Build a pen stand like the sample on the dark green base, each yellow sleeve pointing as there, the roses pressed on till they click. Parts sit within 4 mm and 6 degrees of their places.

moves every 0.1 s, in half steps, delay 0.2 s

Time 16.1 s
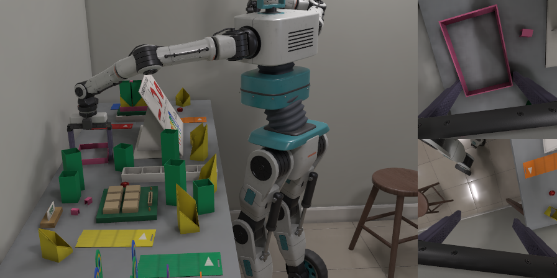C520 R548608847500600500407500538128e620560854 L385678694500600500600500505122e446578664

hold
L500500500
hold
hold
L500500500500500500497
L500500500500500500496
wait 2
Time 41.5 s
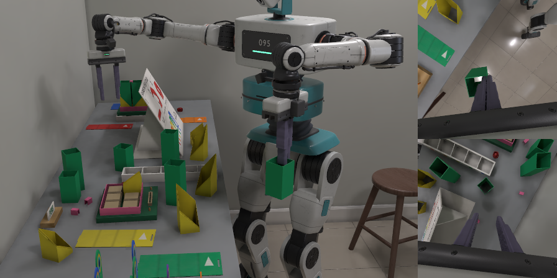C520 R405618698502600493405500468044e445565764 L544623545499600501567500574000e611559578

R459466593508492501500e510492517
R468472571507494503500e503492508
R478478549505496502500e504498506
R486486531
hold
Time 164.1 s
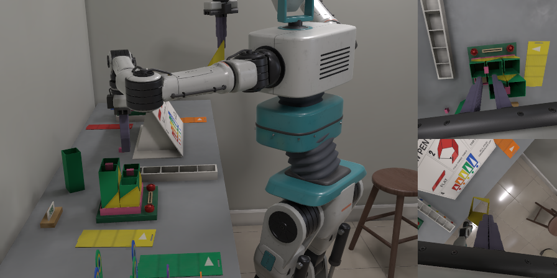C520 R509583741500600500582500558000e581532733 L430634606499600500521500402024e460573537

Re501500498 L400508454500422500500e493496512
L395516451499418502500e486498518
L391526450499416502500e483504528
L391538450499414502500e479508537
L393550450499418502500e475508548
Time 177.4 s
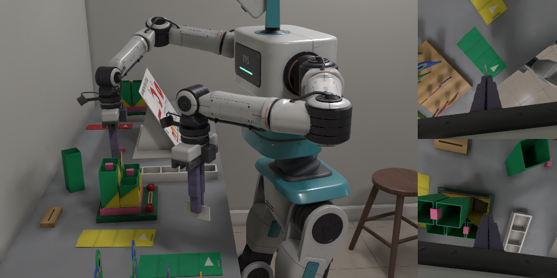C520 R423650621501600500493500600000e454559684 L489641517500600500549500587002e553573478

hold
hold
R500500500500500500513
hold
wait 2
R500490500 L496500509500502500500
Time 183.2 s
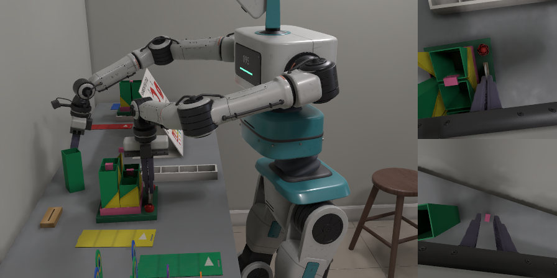C520 R375667661475597495479500598030e456576694 L450669602500600504600500508002e490589538

L499482502
L500484500
hold
hold
hold
R500512500 L500484500
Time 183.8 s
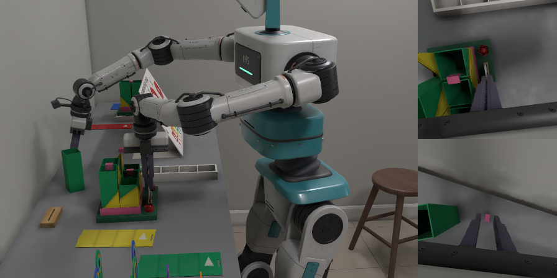C520 R375667661475597495479500598030e456576694 L450666602500600504600500508002e490588538

R500526500500502500500 L500464500
R502534501 L498440499
R502536501500502500500 L500428500
R501534498 L503436499498500499500
R498528499499502502481 L500456500496500498500
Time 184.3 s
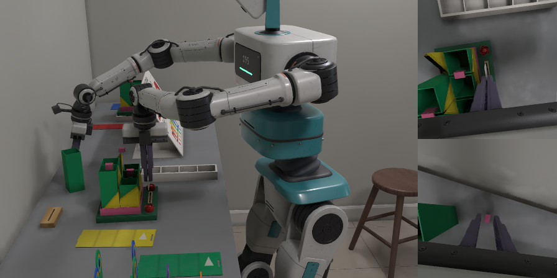C520 R375674661475597495480500598030e455580692 L449654602500600504600500508002e489582536

R500516500 L499492502495500498500
R499506502500500500500 L502530501
L502560501497500501500
L500574500
L500564500
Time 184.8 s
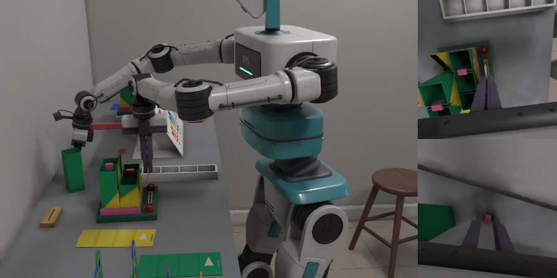C520 R375678661475597495481500598016e455582691 L450654603501600500600499508002e488580538

L500546500
L500524500
hold
hold
R500498500
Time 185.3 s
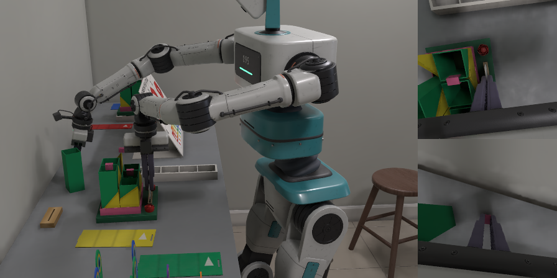C520 R375678661475597495481500598013e455583691 L450666602500600500600500508002e489587540

R500488500
R500476500
R500462500
R502450501
R500426500
R500408500
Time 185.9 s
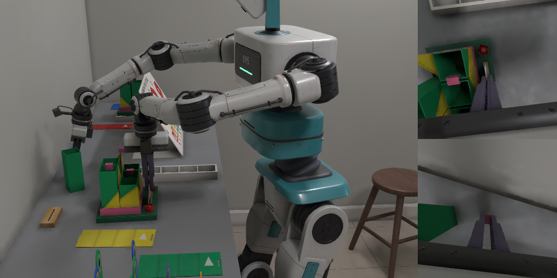C520 R375672661475597495481500598013e456578693 L450666602500600500600500508002e489587540

R502400496
R508406492
R525420474500504500500
R544436454500506500500e508448508
R563456432501508498500e508454501
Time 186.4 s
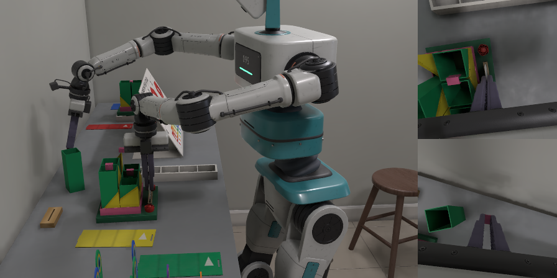C520 R376647659474597495481500598013e458565699 L450666602500600500600500508002e489587540

R575472419501510498500
R572486422501510498500
R562494433500508500500
R545500452498506499500
R530502467499504497500
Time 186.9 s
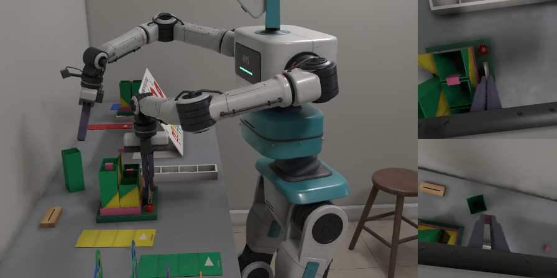C520 R394638640474597498489499599013e459556697 L450666602500600500600500508002e489587540

R514502482
hold
R500500500
hold
L500502500
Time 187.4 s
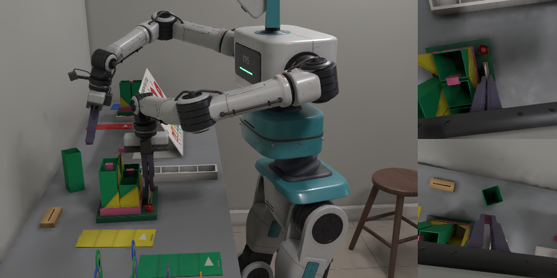C520 R399638634475597498492500600013e458555695 L450666602500600500600500508002e489587540

L500506500
L500510500
L500510500
L500510500
L500508500
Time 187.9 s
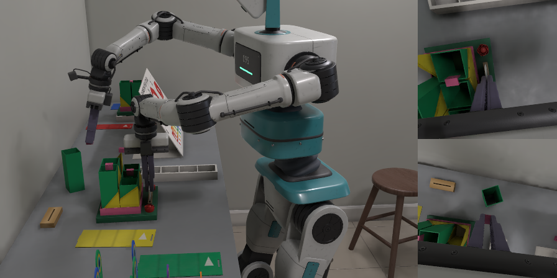C520 R399638634475597498492500600013e458555695 L450668603500600500600500508002e489588540

L500508500
L500512500
L500500500
hold
hold
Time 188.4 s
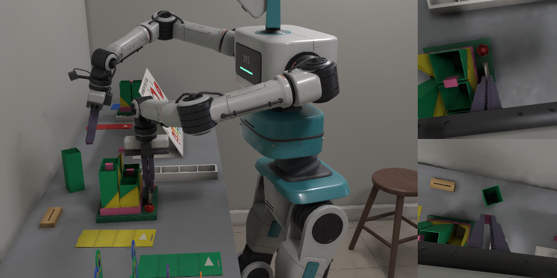C520 R399638634475597498492500600013e458555695 L450669602500600501600500508002e490588540

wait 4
L500502500
L500504500
L500506500
hold
hold
hold
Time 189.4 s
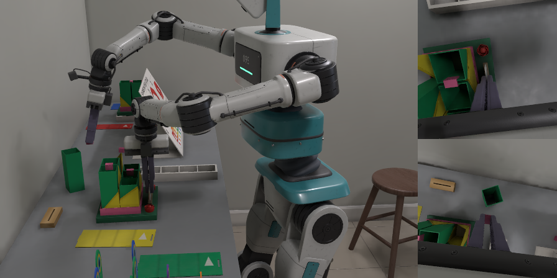C520 R399638634475597498492500600013e458555695 L450669603500600501600500508002e489588540

hold
L502506501
hold
L501506498
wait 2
L498504499
L498506499
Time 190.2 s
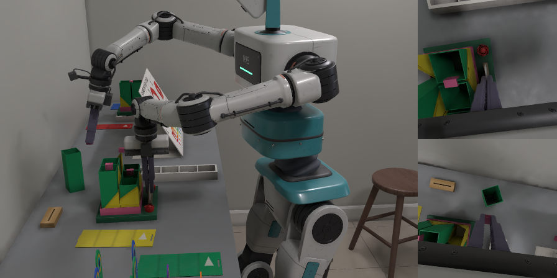C520 R399638634475597498492500600013e458555695 L450669603500600501600500508002e490588540

hold
L497506501
L498506504
L501504503
hold
L504506502
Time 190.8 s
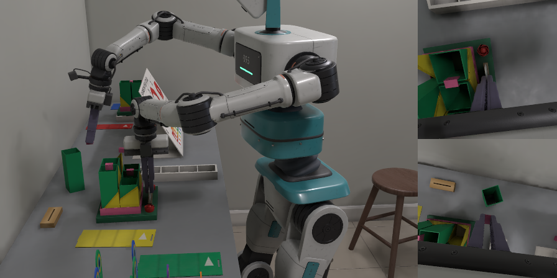C520 R399638634475597498492500600013e458555695 L450669603500600500600500508002e489588540

L505506502
L506506501
L505506498
L506506496
L507506494
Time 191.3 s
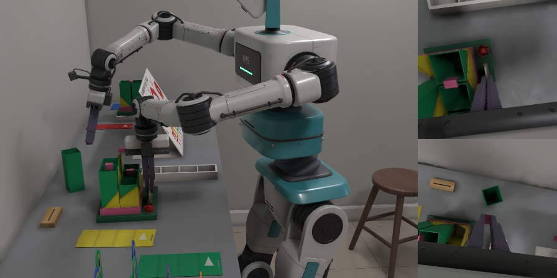C520 R399638634475597498492500600013e458555695 L450669603499600501600501508002e489588540

L506506492
L504506491497500497500
L504506491
L503506493
L502506496
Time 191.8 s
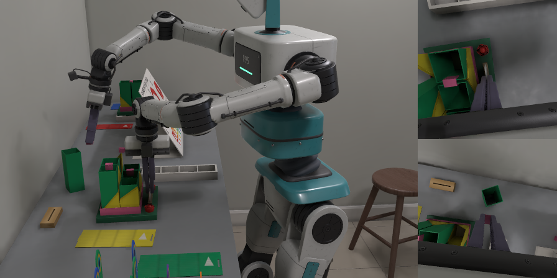C520 R399638634475597498492500600013e458555695 L450669602499600501600500508002e490589539

L501506498
L501506498
hold
L501504498
L500504500500500500500
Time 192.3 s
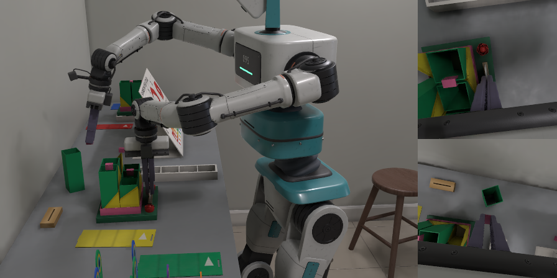C520 R399638634475597498492500600013e458555695 L450670602500600500600500508002e490589540

L500506500
hold
L500504500
L500504500
L500504500
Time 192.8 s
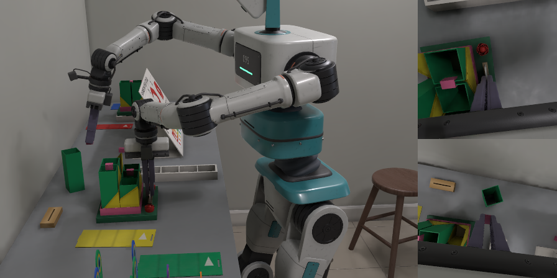C520 R399638634475597498492500600013e458555695 L450671602500600500600500508002e490589540

L500506500
L500508500
hold
hold
L500506500
hold
hold
L500500500
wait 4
L500500500500500500511
hold
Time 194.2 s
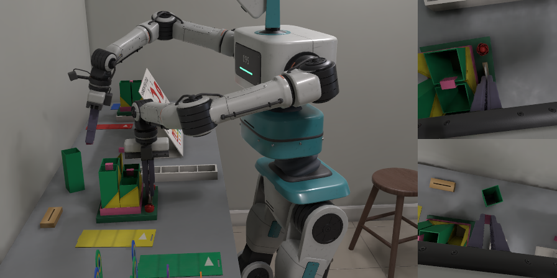C520 R399638634475597498492500600013e458555695 L450671602500600500600500508002e490589540

hold
hold
L500498500
L500484500
L500464500
L498440499
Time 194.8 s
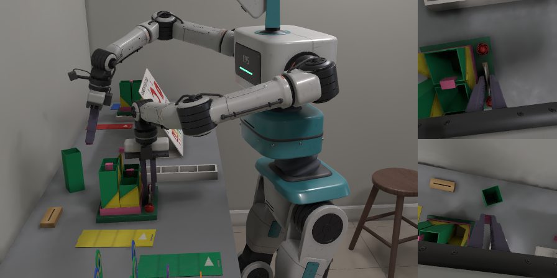C520 R399638634475597498492500600013e458555695 L450670602500600500600500508013e490589540

L500422500
L500418500
R501500498 L501426498
R509496491 L505446485500502500500
R520492480 L513462466503504499517
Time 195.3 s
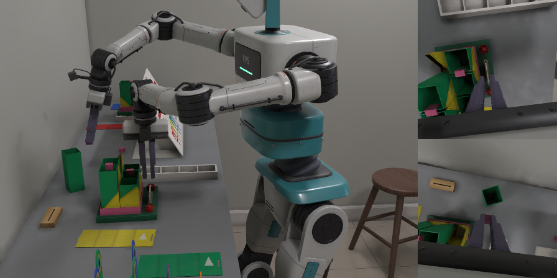C520 R399638634475597498492500600013e458555695 L450654602500600500600500508013e489581538

R533488464 L520468439503506499500
R546486450 L528470416504508500500
R558484438 L534470399504510500500
R568486425 L539468388505512498500
R575490419 L540468384505514498500
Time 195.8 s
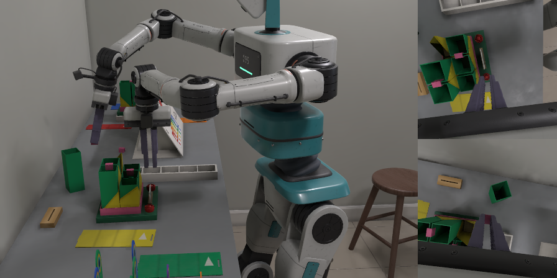C520 R408635626475597498492500600013e458552691 L455642587499600503600501502013e496575517

R575492419e495478441 L541472383507512499500
R572496420 L541472383505512498500
R570500426 L541472383505512498500
R558504438 L538472384505512498500
R543508453 L539472382505512498500
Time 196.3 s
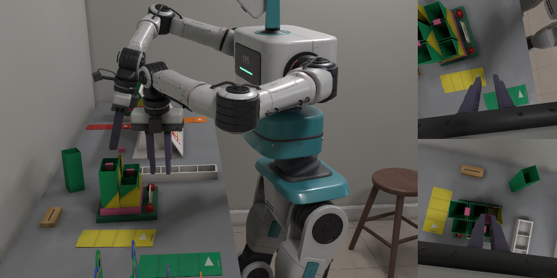C520 R428633604474597498492500600013e456547675 L466633555500600509600501491030e519573492

R527518473 L541472383505514498500
R513528486 L540472384505514498500
R504544495 L540472384503512497500
R501554498 L541472383504512495500
R500548500 L540470384506512496500e562486488
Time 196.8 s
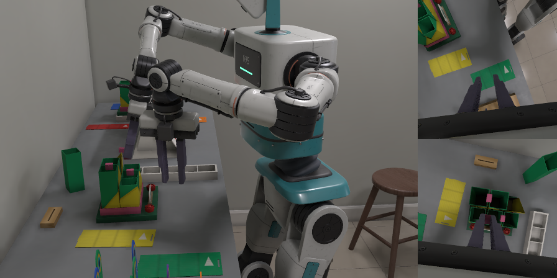C520 R436638595475597498492500600013e455550667 L477625523502599515598501479030e544572480

R500534500 L538468384505512498500
R500518500 L540468384503514499500
L541468383503514497500
L538466384503512497500
L539466388503512497500
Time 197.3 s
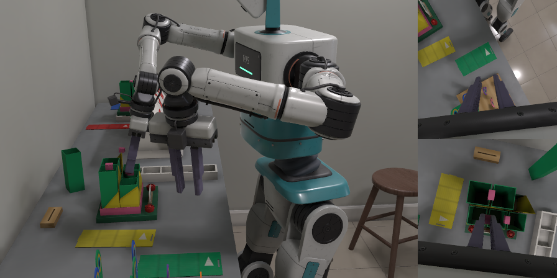C520 R436647595475597498492500600013e454554665 L489617491506598520595501467030e557570478

L535468402503510497500e497470503
L527472418502510496500e491452505
L519474438499508497500e490454507
L512482457e493470506
R500500500 L505490478498502499500e492480503
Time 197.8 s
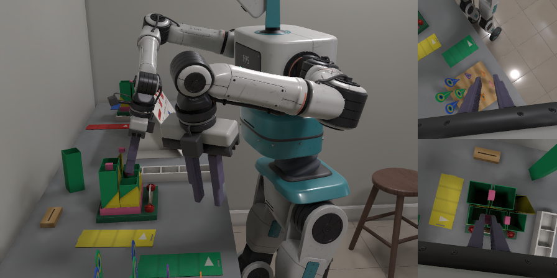C520 R436647595475597498492500600013e454554666 L498608465510596524591501458030e557562478

L501498492
hold
hold
R500506500499502502500
R500514500
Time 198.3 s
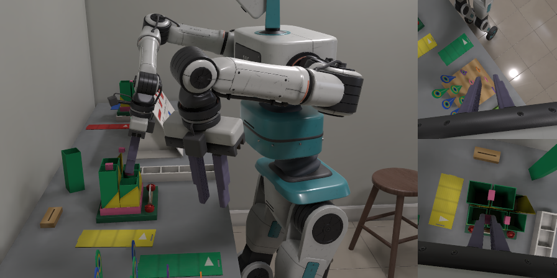C520 R436647595475597498492500600013e454554666 L499606461511597524590500457030e556560479

R502516501e501498494
R499512502e501498494
R499506502e499502502
R500506500
R501504498
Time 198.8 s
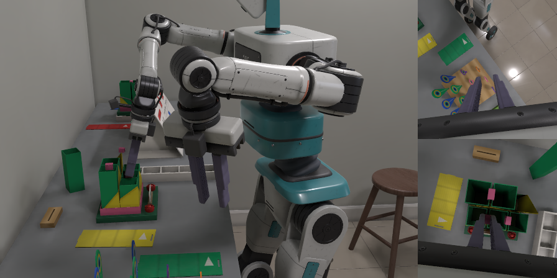C520 R436650595474597498493500600013e454555665 L499606460511597524590500457030e556559479

R500502496
R501502498
R501502503
R498504504
R498504499
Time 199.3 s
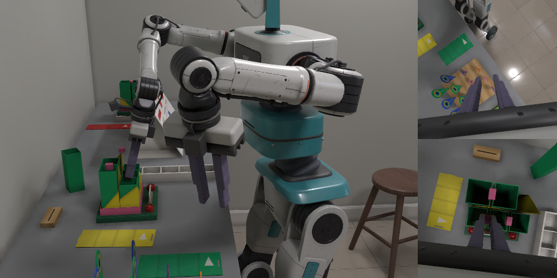C520 R436651594474597498493500600013e454555665 L499606460511597524590500457030e556559479

R501508498
R501512498
R500512500
R500508500
R500504500
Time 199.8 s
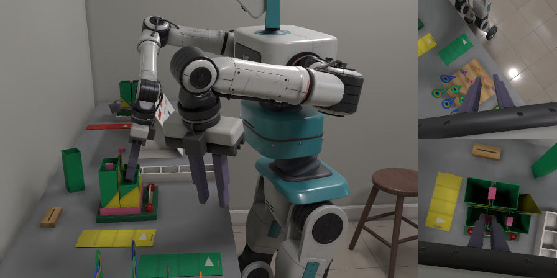C520 R436653595474597498493500600013e454557664 L499606460511597524590500457030e556559479

hold
hold
R500500500500500500511
hold
hold
hold
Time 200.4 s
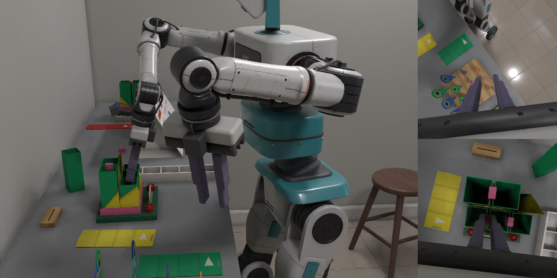C520 R436654595474597498493500600014e454557664 L499606461511597524590500457030e556559479

R500498500
R500484500
R500464500
R500442500
R499430502
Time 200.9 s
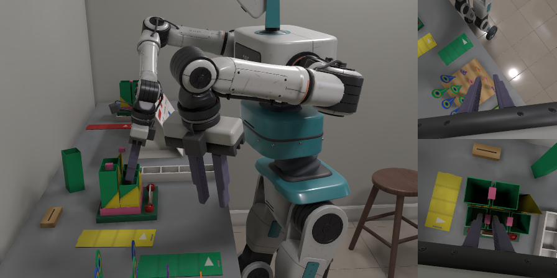C520 R436650594474597498493500600024e454555665 L499606460511597524590500457030e556559479

R497436501
R493452506500498500496
R475470517500494500500
R453484532500488500500
R429494547500482500500
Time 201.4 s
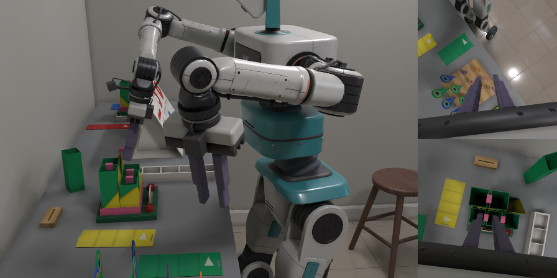C520 R434636596474596497490500600024e456549670 L499606460511597524590500457030e556559479

R411500557500478500500e500512555
R399504565502474501500
R396506568502472501500 L500500500
R395510569500472500500
R398514568500474500500
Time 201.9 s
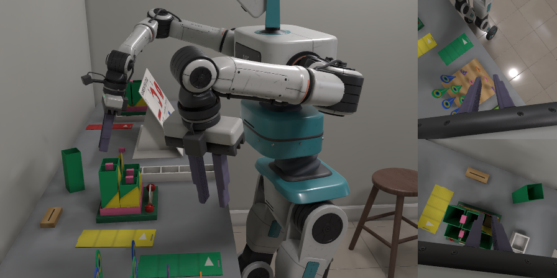C520 R410636612475597492470500595020e456553684 L499606460511597524590500457030e556559479

R410516561499476502500
R424514549499480502500
R444512537501484503500
R463510523501490503500
R483506510
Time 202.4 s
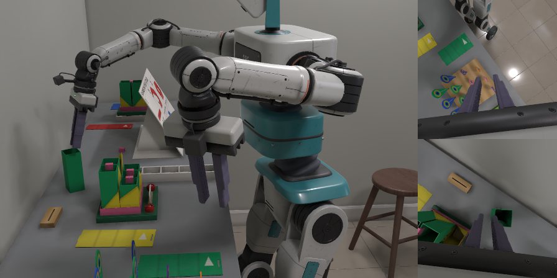C520 R387639627478597487451500587020e455562688 L499606461511597524590500457030e556559479

R495502502
hold
R500500500
R500502500500498500500
R500512500
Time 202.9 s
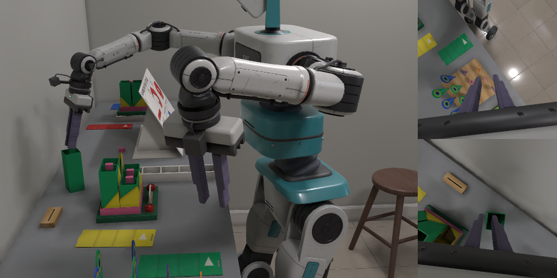C520 R385640629477596487450500586020e455563688 L499606461511597524590500457030e556559479

R501526498
R501536498
R501538498500498500500
R500536500
R500530500500500500480
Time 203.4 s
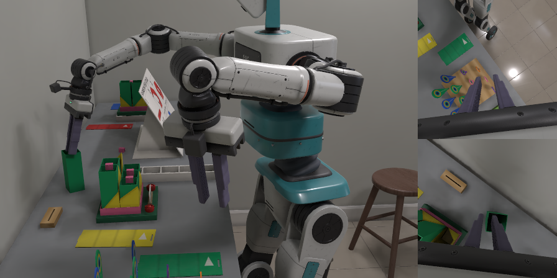C520 R385647628478597486448500586020e454566687 L499606461511597524590500457030e556559479

R500516500
hold
hold
hold
R500500500
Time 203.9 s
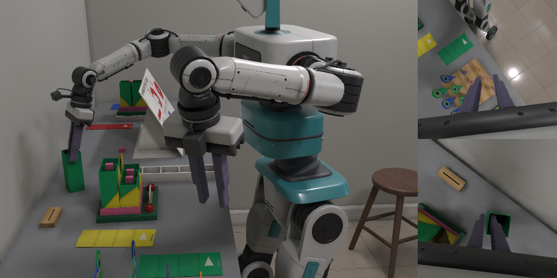C520 R385651628478597486448500586001e454568687 L499606461511597524590500457030e556559479

R500498500
R500488500
R500474500
R500458500
R500442500
R501416498
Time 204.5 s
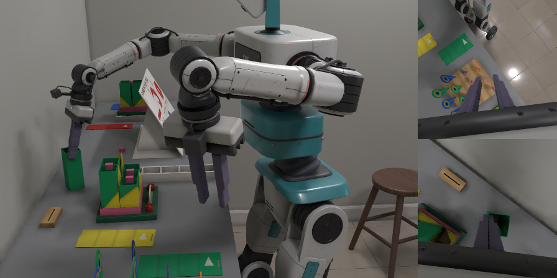C520 R385647628478597486448500586000e454566687 L499606461511597524590500457030e556559479

R506394496503496499500e509448500
R526386490501480498500e512444507
R548392480500462500500e517450521
R577412469500440500500
R601434459501424498500
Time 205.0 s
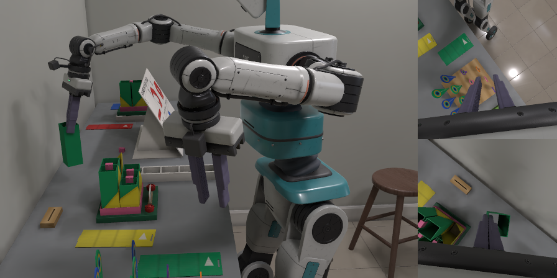C520 R389622627479597484440500580000e457553690 L499606460511597524590500457030e556559479

R611456457501416498500
R611474457501416498500
R598488462499424497500
R581500470499438497500
R555510480501458498500
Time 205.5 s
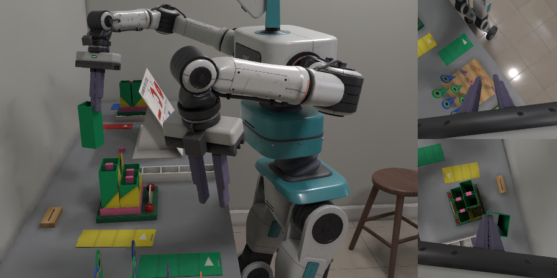C520 R416607616494597475402499521000e460550696 L499606461511597524590500457030e556559479

R532516488501476498500
R516512494499490497500
hold
hold
R498500499500500500500
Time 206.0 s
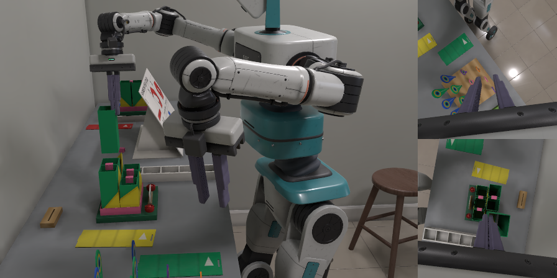C520 R427610612502597475400500492000e459552696 L499606461511597524590500457030e556559479

R498502499
R498514499
R499524497e500500500
R499530497499500502500e499504502
R500530500
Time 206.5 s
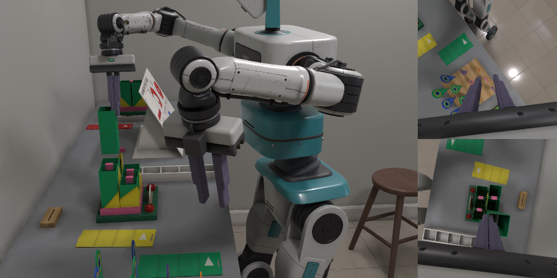C520 R426611612502597475400500492000e459553696 L499606461511597524590500457030e556559479

R504534506
R506536507
R506538507
R506540507
R504542506
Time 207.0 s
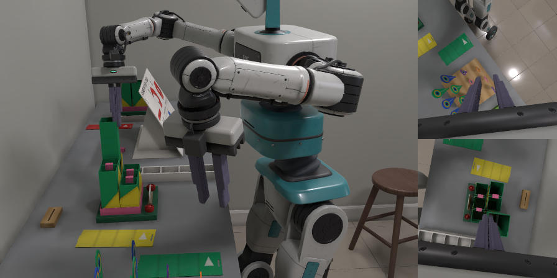C520 R427621613501597474400499492000e459556698 L499606461511597524590500457030e556559479

R503542503
R500542500
R499540497
R499538497
R499534497
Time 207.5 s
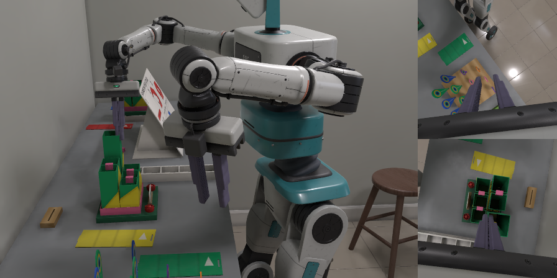C520 R428631614501597474400499492000e458560699 L499606461511597524590500457030e556559479

R498530499
R496526498
R497522497
R497518497
R498516499
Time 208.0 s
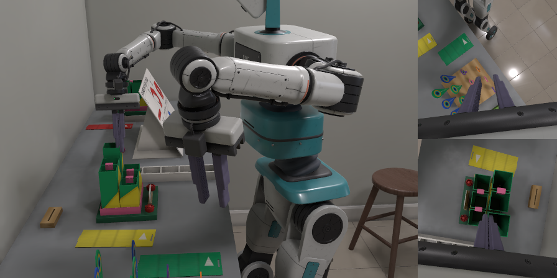C520 R427641613502597474400499492000e457565697 L499606461511597524590500457030e556559479

R500516500
R500516500e499500497
R501516498
R501512498
R501508498
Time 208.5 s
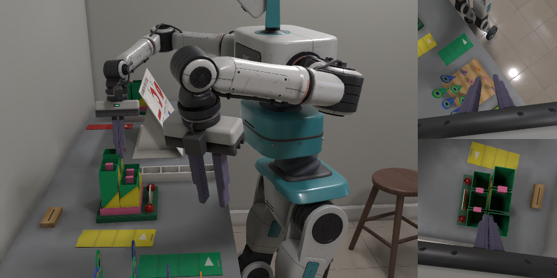C520 R427645613501597474400499492000e457566697 L499606461511597524590500457030e556559479

hold
hold
hold
R500500500498500499513
hold
hold
